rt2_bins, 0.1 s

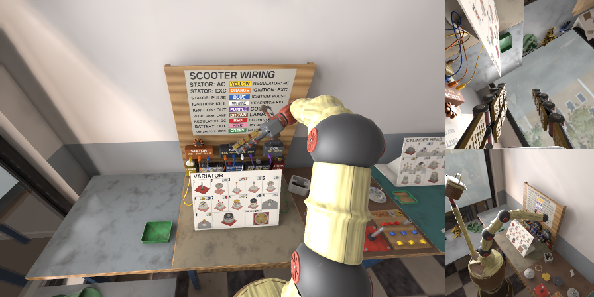R 552 -46 412, -10 88 -46, -84 17 51, 44. Base. Camera 58 166 866, 73 -20 -65, -27 -96 0

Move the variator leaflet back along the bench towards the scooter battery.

0 128 128 128 128 128 128 170 128 128 128
